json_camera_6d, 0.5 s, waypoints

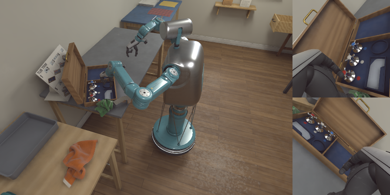R -121 -358 1509, -1 72 69, -98 12 -14, 31, tips 15 15 124, 15 78 126, 7 44 74. L -272 -91 1245, -1 72 69, 87 35 -35, 26, tips 15 -18 124, 15 -76 125, 6 -44 74. Base. Camera 1824, 1 -72 -69
{"right": {"position": [-0.121, -0.358, 1.509], "rotation": [0.181, 0.683, -0.708, -0.983, 0.117, -0.138], "gripper": 0.031, "thumb": [0.015, 0.015, 0.124], "index": [0.015, 0.078, 0.126], "middle": [0.007, 0.044, 0.074]}, "left": {"position": [-0.272, -0.091, 1.245], "rotation": [0.491, -0.601, 0.631, 0.871, 0.348, -0.347], "gripper": 0.026, "thumb": [0.015, -0.018, 0.124], "index": [0.015, -0.076, 0.125], "middle": [0.006, -0.044, 0.074]}, "base": [0.000, 0.000, 0.000]}

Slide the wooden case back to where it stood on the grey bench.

{"right": {"position": [-0.121, -0.357, 1.508], "rotation": [0.181, 0.684, -0.706, -0.983, 0.118, -0.138], "gripper": 0.030, "thumb": [0.015, 0.016, 0.124], "index": [0.015, 0.078, 0.126], "middle": [0.007, 0.044, 0.074]}, "left": {"position": [-0.272, -0.090, 1.244], "rotation": [0.491, -0.602, 0.630, 0.871, 0.348, -0.346], "gripper": 0.026, "thumb": [0.015, -0.018, 0.124], "index": [0.015, -0.076, 0.125], "middle": [0.006, -0.043, 0.074]}, "base": [-0.024, -0.056, -0.009]}
